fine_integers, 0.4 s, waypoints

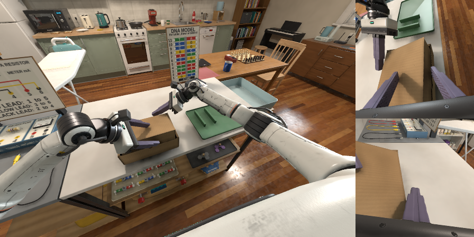R 634 -44 72, 20 78 -59, 97 -25 0, 0. L 468 -5 116, 34 -58 -74, -94 -24 -24, 84. Base. Head -17 46. Camera 147 -24 519, 67 -21 -72, -30 -96 0
63388,-4407,7215,-18958,-14590,-9598,0,46831,-519,11622,20726,-17664,9949,8362,0,0,0,-3010,7980

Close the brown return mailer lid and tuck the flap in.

63406,-4377,7121,-18949,-14653,-9642,0,44641,-678,8895,20755,-17191,9261,8327,-9,1,-4,-3001,7950
